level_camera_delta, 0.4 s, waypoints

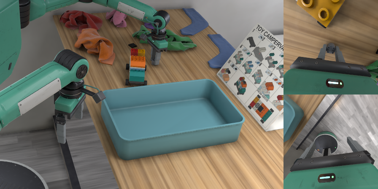R -128 799 949, 0 100 0, -28 0 -96, 110. L 164 1002 1721, -1 100 -1, -46 1 89, 30. Base. Camera 1025, 6 57 82, 99 -10 0

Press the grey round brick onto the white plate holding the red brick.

R500500500 L479401478499551503470 B500500500
